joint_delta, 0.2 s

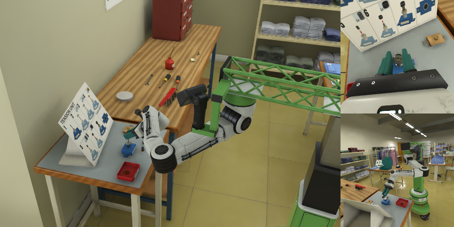R joints -60 79 95 122 -29 -69 109, 872 0 110, 80 0 -60, 0 -100 0, 28. Torso joints 447. Base. Camera 154 1249 1171, 30 -78 -54, -93 -38 3

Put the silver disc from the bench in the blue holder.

R499488514495519507497492
